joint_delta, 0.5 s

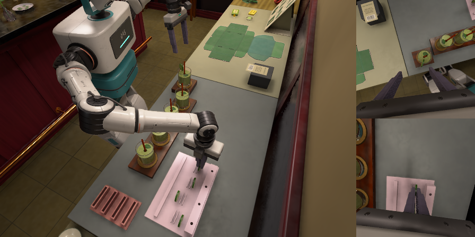R joints 102 46 -118 72 -76 74 -52, 551 -361 46, 0 0 -100, 96 -27 0, 5. L joints 119 56 -92 130 108 -90 54, 354 186 223, 16 -6 -98, -35 -94 0, 92. Torso joints 322. Camera 563 -727 760, -16 62 -77, 97 22 -3

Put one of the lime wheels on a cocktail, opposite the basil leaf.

R573504488576515534556502 L501500501499501499500500 T499
